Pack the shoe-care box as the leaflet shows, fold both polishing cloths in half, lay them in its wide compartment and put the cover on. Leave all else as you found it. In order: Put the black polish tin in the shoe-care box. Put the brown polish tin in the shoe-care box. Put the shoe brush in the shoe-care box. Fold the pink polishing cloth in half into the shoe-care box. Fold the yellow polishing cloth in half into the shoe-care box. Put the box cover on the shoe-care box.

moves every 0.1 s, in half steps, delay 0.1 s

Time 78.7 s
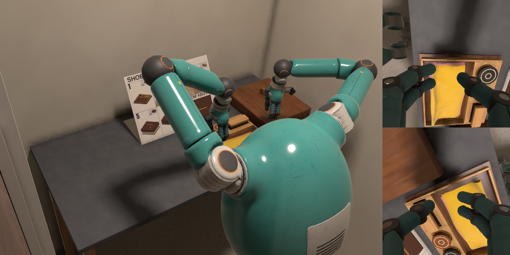C540 R595747592496599511504511401032t500475645i512524646m488524647e670685568 L526741531496600506446493584030t500524646i512477647m488477647e476648484

R527500618496564501500 L423500483491500495500
R524500609494566500500 L450500490494500498500
R522500608493568502500e457514525 L476500496
R520500608494568500500
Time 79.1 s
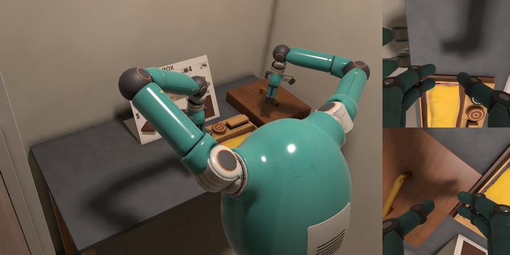C540 R602747620499600505449504414032t500475645i512524646m488524647e663689573 L511741527500600500446500584030t500524646i512477647m488477647e468650476

R521500599496564501500
R519502588496554501500
R514500567498540499500
R508500543501526498500 L500500500
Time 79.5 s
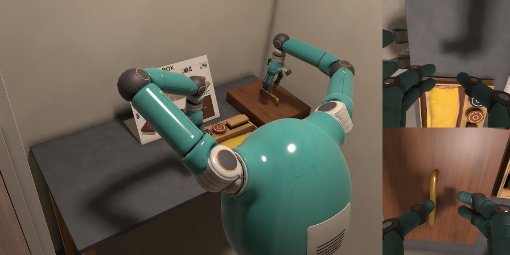C540 R606747637500600500420500439032t500475645i512524646m488524646e650692578 L511741527499600500446499584030t500524646i512477647m488477647e468650476

R503500520501512498500
hold
R499500502502500501500
hold
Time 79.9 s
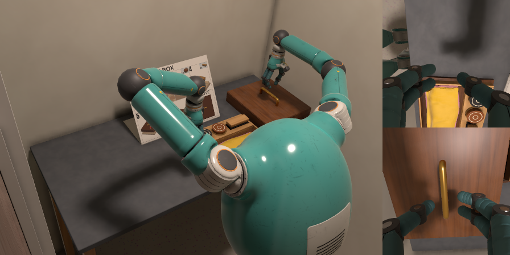C540 R606747641500600500416500446032t500475645i512524646m488524646e648692579 L511741527499600500446499584030t500524646i512477647m488477647e468650476

R500502500
R500516506
R500534513
R498548512
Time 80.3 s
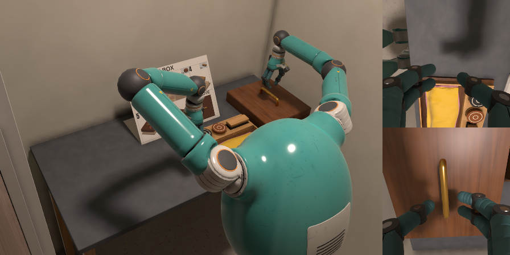C540 R606751643500600500416500446032t500475645i512524646m488524646e646694579 L511741527499600500446499584030t500524646i512477647m488477647e468650476

R498550510
R500540506
R499530502t500504500i500496500m500496500
R500520500t500505500m500495500
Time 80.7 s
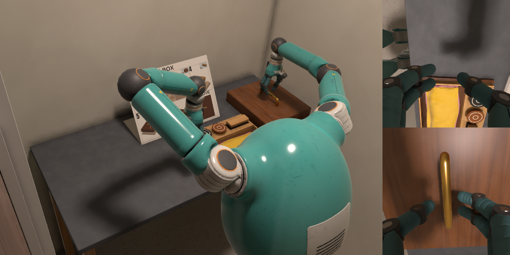C540 R606759644500600500416500446032t500475645i512524646m488524646e644698580 L511741527499600500446499584030t500524646i512477647m488477647e468650476

R500512500i500496500
Rt500505500i500496500m500495500
Rt500504500i500496500m500495500
Rt500504500i500496500m500495500
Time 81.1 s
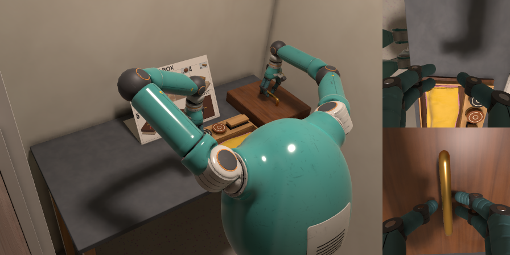C540 R606761644500600500416500446021t500481645i512519646m488518647e644699579 L511741527499600500446499584030t500524646i512477647m488477647e468650476

Rt500504500i500496500m500495500
Rt500504500i500496500m500495500
Rt500504500i500496500m500499500
Rt500504500i500495500m500501500
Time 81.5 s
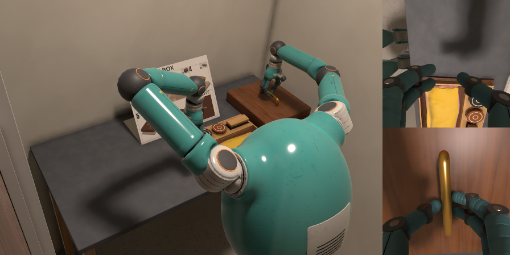C540 R606761644500600500416500446013t500485645i512515647m488514647e644699579 L511741527499600500446499584030t500524646i512477647m488477647e468650476

Rt500503499i500498499m500496499
R502496501t500511495i500491497m500488496
R502474501t500519490i500485493m500481492
R501444496500498500500t500521488i500482491m500480491
R497420480500494500500t500518491i500484493
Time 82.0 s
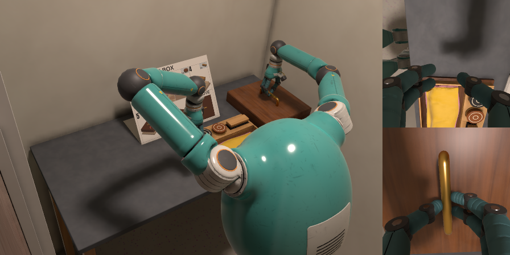C540 R606755644500600501416500446000t500498640i512505643m488504643e645696579 L511741527499600500446499584030t500524646i512477647m488477647e468650476

R492420459500486500500m500490496e538456490
R489442436500470500500t500492506i500505504m500504504
R493478449498474499500t500494506i500503504m500503504
Rt500496505i500501503m500501503
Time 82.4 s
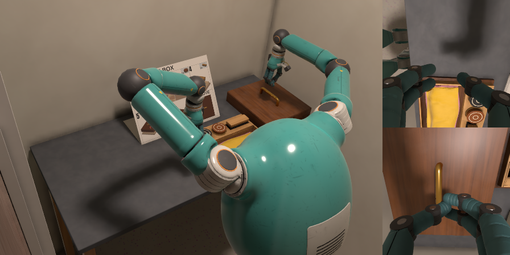C540 R604743633500600501426501433000t500494644i512507645m488506646e654689577 L512741527499600500446499584030t500524646i512477647m488477647e468650476

Rt500500502i500498501m500498501
R499500502500500500500t500502499i500498499m500498499
R502504507500504500500t500499499i500502500m500501499
R504514518500508500500t500490500i500510500m500510500
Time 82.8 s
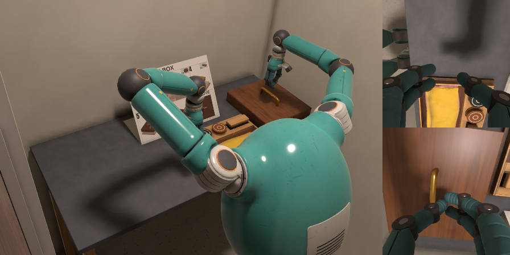C540 R605743634500600501425501434000t500494645i512506646m488505646e654689577 L511741527499600500446499584030t500524646i512477647m488477647e468650476

R504522525500510500500t500484501i500517501m500517501
R503522527500512500500t500483501i500516501m500517501
R505522527500514500500t500489500i500511500m500512500
R504522525500512500500
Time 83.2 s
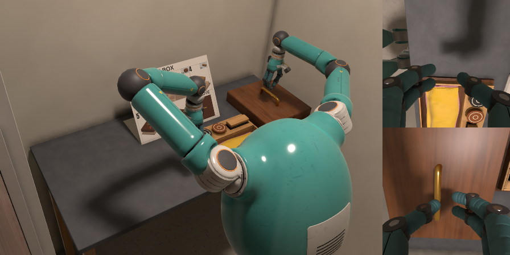C540 R605748640500600500419500441028t500477646i512522647m488521647e649692579 L511741527499600500446499584030t500524646i512477647m488477647e468650476

R503524522500510500500
R503530520500508500500i500501500
R503536514500506500500
R502542507
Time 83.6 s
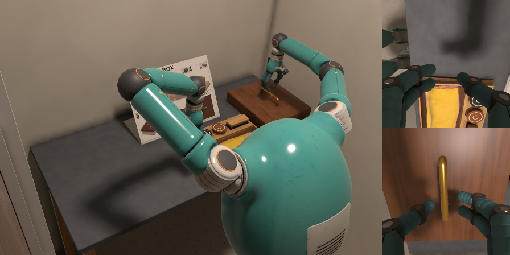C540 R606754643500600500416500446032t500475645i512524646m488524647e645696580 L511741527499600500446499584030t500524646i512477647m488477647e468650476

R499540502
R500534500t500502500i500499500m500498500
R500522500t500505500i500495500m500495500
R500512500
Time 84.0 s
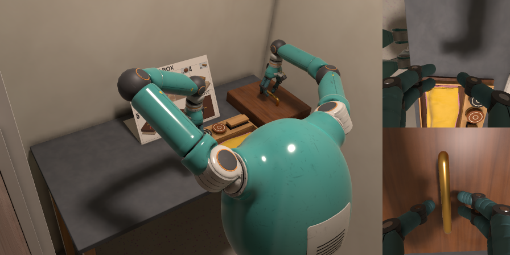C540 R606762644500600500416500446031t500476645i512523646m488523647e644699580 L511741527499600500446499584030t500524646i512477647m488477647e468650476

Rt500505500i500495500m500495500
Rt500505500i500495500m500495500
Rt500505500i500495500m500495500
Rt500505500i500495500m500495500
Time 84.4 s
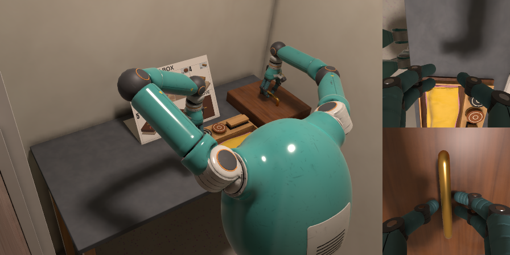C540 R606763644500600500416500446017t500483645i512517646m488517647e644699580 L511741527499600500446499584030t500524646i512477647m488477647e468650476

R500500500t500505500i500495500m500495500
Rt500505500i500495500m500495500
Rt500501500i500495500m500495500
Rt500502499i500499499m500498499
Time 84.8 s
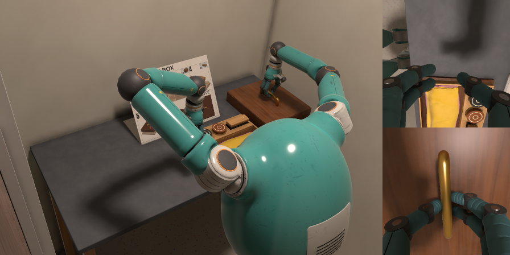C540 R606763644500600500416500446009t500486646i512512647m488512647e644699580 L511741527499600500446499584030t500524646i512477647m488477647e468650476

Rt500511495i500493497m500492497
Rt500520490i500487493m500486493
Rt500523488i500483492m500483492
R500478500
R498446499t500514493i500486494m500486494
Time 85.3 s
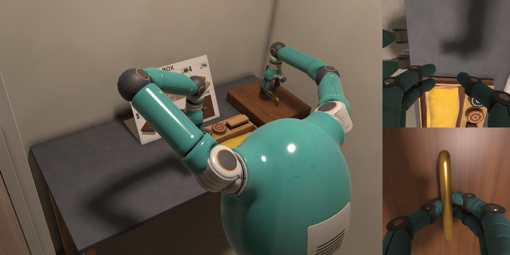C540 R606763644500600500416500446000t500498641i512506644m488505644e644699580 L512741527499600500446499584030t500524646i512477647m488477647e468650476

R497422486500496500500i500488495
R493408468500490500500t500512494i500489496
R486426444500476500500t500513493e543460488
R480458422500458500500i500488495m500489495e551470483
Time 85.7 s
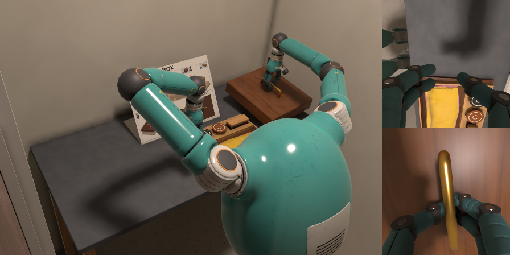C540 R604745637500600501421500438000t500499641i512505644m488504644e651691578 L511741527499600500446499584030t500524646i512477647m488477647e468650476

R475486406498448499500t500513493e553484479
R472496396497446501500t500496502i500502501m500502501e545488480
R468498397497444501500t500504499i500495499m500496499e533490485
R461498398497444501500t500512493i500489495m500490495e518494492
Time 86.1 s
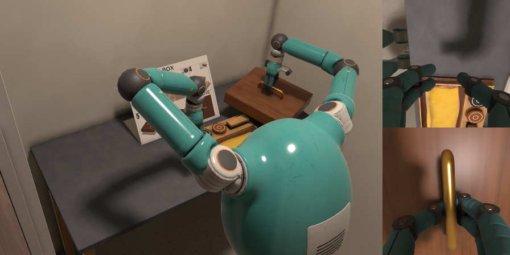C540 R598743616500600501452501412000t500497643i512506645m488505645e661688574 L512741527499600500446499584030t500524646i512477647m488477647e468650476

R452500404497446501500t500516491i500486493m500487493e503500499
R446498410498446499500t500516491i500486493m500486493e487504506
R437496415498444499500e469508514
R431498421497446501500e456514520
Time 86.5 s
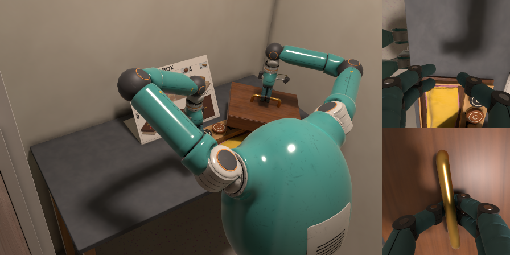C540 R586743595500600501493501400000t500499642i512504645m488504644e658688575 L512741527499600500446499584030t500524646i512477647m488477647e468650476

R422498427497446501500e442520524
R417498431498446499500e426520526
R416498437500448500500
R423504442497448501500
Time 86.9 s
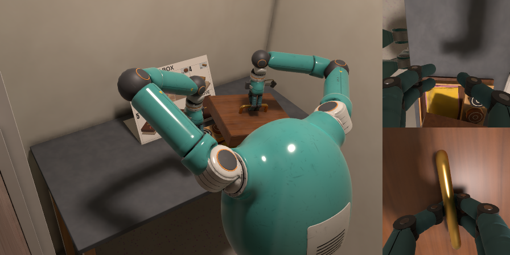C540 R569743580500600500533500406000t500499642i512504645m488503644e643693580 L511741527499600500446499584030t500524646i512477647m488477647e468650476

R440508455499458502500
R459518468500474500500
R475524480500488500500
R488530491499496502500
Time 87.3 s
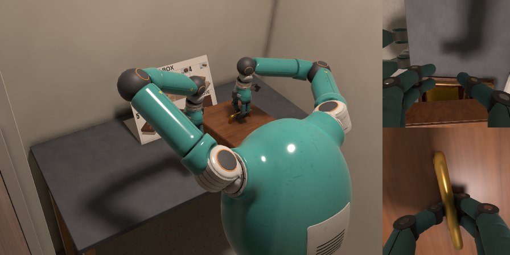C540 R558747572500600500554500416000t500499642i512503645m488504644e632697582 L511741527499600500446499584030t500524646i512477647m488477647e468650476

R495522496
R499508497
Rm500486493
Ri500487493
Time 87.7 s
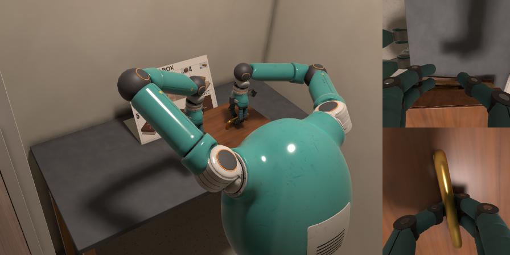C540 R558751571499600500554500416000t500500642i512503645m488503644e632699582 L511741527499600500446499584030t500524646i512477647m488477647e468650476

hold
R499500502501502496500
R496502501505506491500
R494506500507508488500
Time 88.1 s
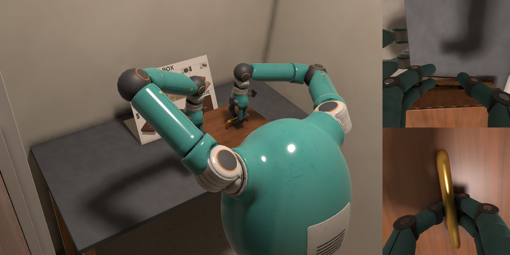C540 R558751572501600501553500415000t500499642i512503645m488503644e630699582 L512741527499600500446499584030t500524646i512477647m488477647e468650476

R493508502507510488500
R493508502506510489500
R494508498505508491500
R496506499503504492500
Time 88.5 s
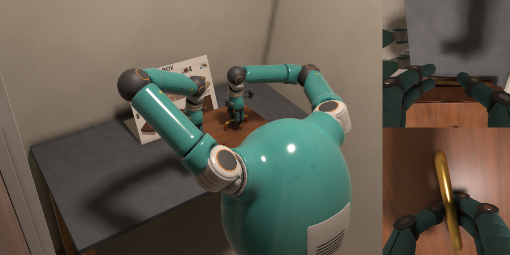C540 R556753572510599505547500412000t500500642i512503645m488503644e624700582 L511741527499600500446499584030t500524646i512477647m488477647e468650476

hold
hold
hold
R501498498502500501500
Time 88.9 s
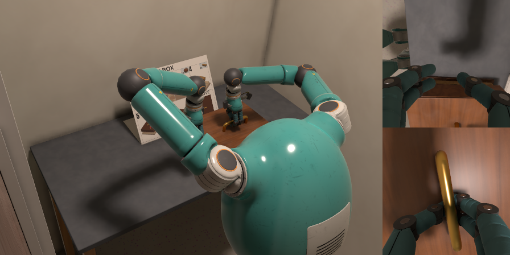C540 R556754572513599506546499411000t500500642i512503645m488503644e623700582 L511741527499600500446499584030t500524646i512477647m488477647e468650476

R501500498503502499500
R501502498503504499500
R498504499
R500508500
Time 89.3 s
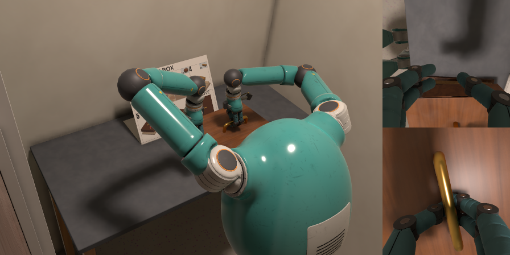C540 R556755571513599507544501410000t500500642i512503645m488503644e622701582 L511741527499600500446499584030t500524646i512477647m488477647e468650476

R500510500
R501508498
R501508498
R500508500
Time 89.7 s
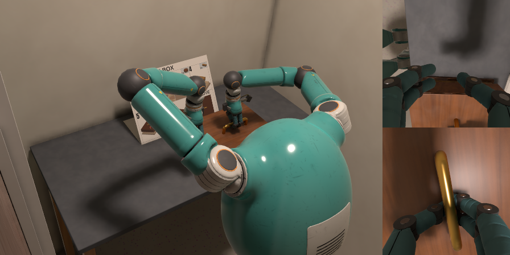C540 R556758571513599507544501410000t500500642i512503645m488503644e622702582 L511741527499600500446499584030t500524646i512477647m488477647e468650476

R500508500
R500508500
R498508499
R498508499
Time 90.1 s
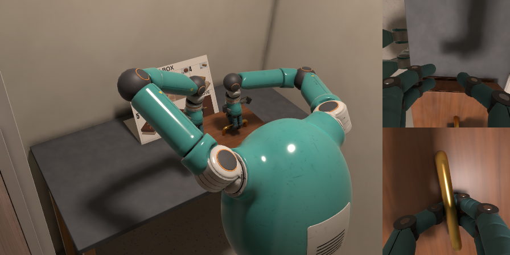C540 R556760572513599507544501410000t500500642i512503645m488503644e622703581 L511741527499600500446499584030t500524646i512477647m488477647e468650476

R500508500
R500508500
R501508498
R501508498
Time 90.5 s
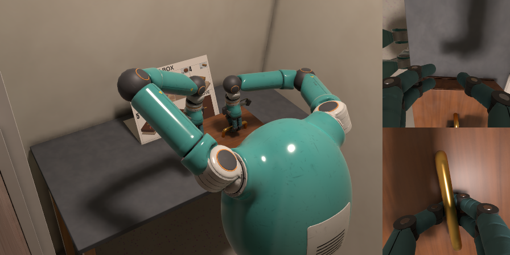C540 R556762572513599507544501410000t500500642i512503645m488503644e622704581 L511741527499600500446499584030t500524646i512477647m488477647e468650476

R500506500
hold
R500498500
hold
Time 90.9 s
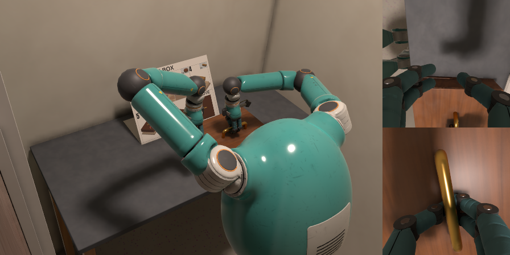C540 R556763571513599507544501410000t500500642i512503644m488503644e622705581 L511741527499600500446499584030t500524646i512477647m488477647e468650476

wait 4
Ri500488494m500488494
R500500500t500507496i500494497m500494497
Rt500499500i500501500m500501500
Rt500498500i500502500m500501500
Rt500488502i500510501m500510501
Rt500480503i500514501m500517501
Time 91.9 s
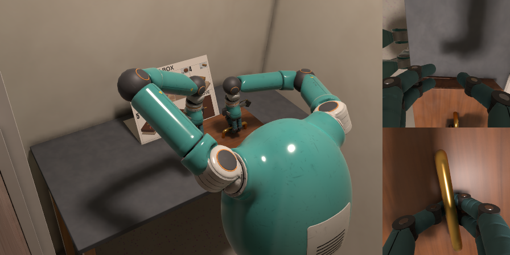C540 R556763572513599507544501410000t500497642i512506645m488506645e622705581 L511741527499600500446499584030t500524646i512477647m488477647e468650476

Rt500482503i500515501m500515501
Rt500487502i500512501m500512501
Rm500507501
Rm500506501
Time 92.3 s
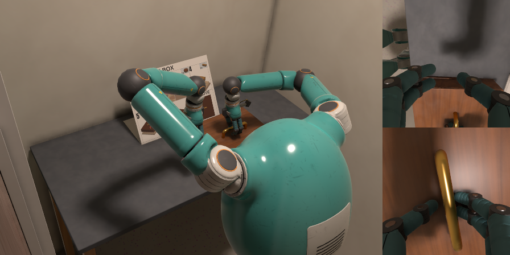C540 R556763572513599507544501410027t500477646i512522646m488521646e622705581 L511741527499600500446499584030t500524646i512477647m488477647e468650476

Rt500498500
Rm500504501
hold
Rm500503501
hold
Rt500499500i500501500m500504501
R500490500t500494500i500506500m500510501
R500470500m500511501
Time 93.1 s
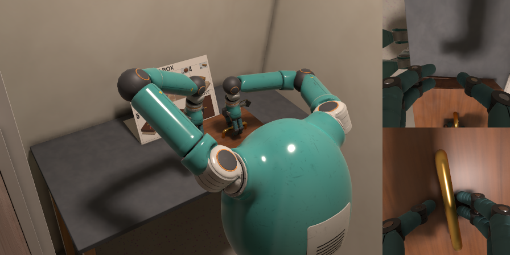C540 R556762571513599507544500410034t500475646i512524646m488526647e622704581 L511741527499600500446499584030t500524646i512477647m488477647e468650476

R500450500i500505500m500505500
R500440500499500504500m500500499e507452505
R502428501495500509500m500497499e521440506
R502414501492500516500e531446503
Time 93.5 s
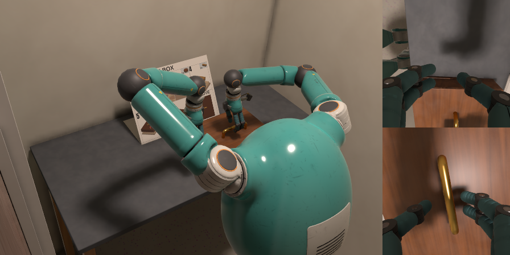C540 R556751571511599506544501410043t500470646i512529647m488531647e624695582 L511741527499600500446499584030t500524646i512477647m488477647e468650476

R502422501490500516500
R500442500493500512500
R500468500
hold
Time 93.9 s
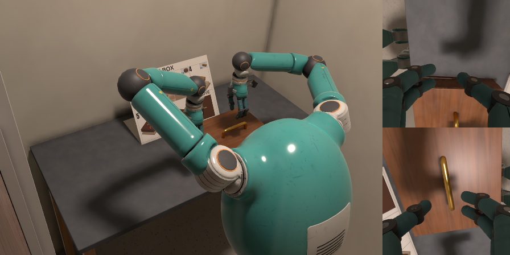C540 R556736571500600501544501410042t500470646i512529647m488529646e629689582 L512741527499600500446499584030t500524646i512477647m488477647e468650476

R499498502
hold
R500500500
hold
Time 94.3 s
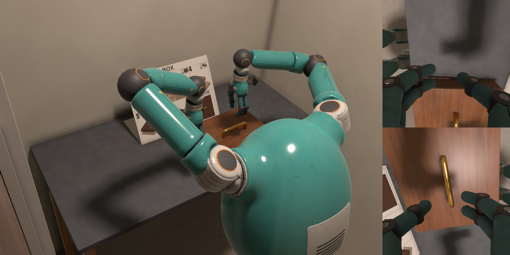C540 R556736572501600501544500410042t500470646i512529647m488529646e629689582 L511741527499600500446499584030t500524646i512477647m488477647e468650476

hold
hold
hold
hold
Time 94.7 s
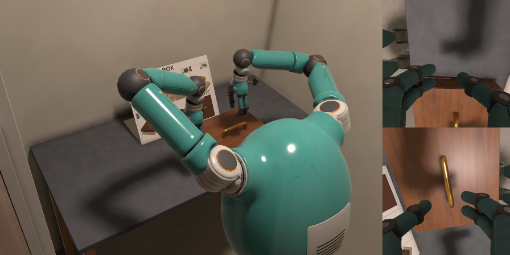C540 R556736571501600501544500410042t500470646i512529647m488529646e629689582 L511741527499600500446499584030t500524646i512477647m488477647e468650476

hold
hold
hold
hold
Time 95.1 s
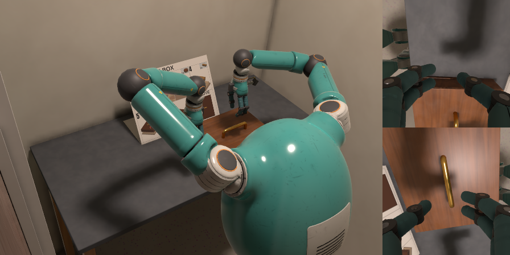C540 R556736571501600501544500410042t500470646i512529647m488529646e629689582 L511741527499600500446499584030t500524646i512477647m488477647e468650476

done
